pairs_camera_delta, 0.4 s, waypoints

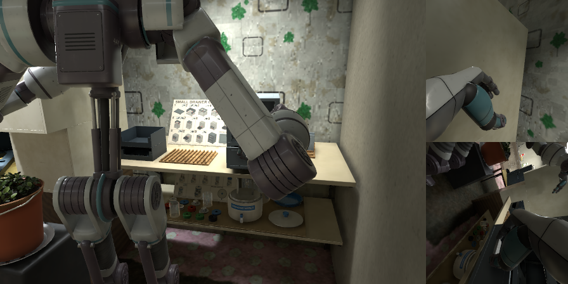R 164 63 1234, 14 60 79, -98 -1 19, 26, tips 21 26 153, 22 89 154, 9 55 79. L -559 -356 1475, 16 37 92, 72 59 -37, 56, tips 22 -20 153, 30 -96 155, 6 -96 154. Base. Camera 1253, -3 -96 -27

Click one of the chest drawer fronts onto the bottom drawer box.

R: position x=+3 y=-14 z=+46 rotation rx=-0.1 ry=+0.5 rz=+0.5 grip=-15 thumb thumb_x=+3 thumb_y=+36 thumb_z=-11 index index_x=+6 index_y=-36 index_z=-12 middle middle_x=+0 middle_y=+0 middle_z=+0 | L: position x=+0 y=+0 z=+0 rotation rx=+0.0 ry=+0.1 rz=+0.0 grip=+1 thumb thumb_x=+0 thumb_y=+0 thumb_z=+0 middle middle_x=+0 middle_y=+0 middle_z=+1 | base forward=+0 left=+0 turn_left=+0.0
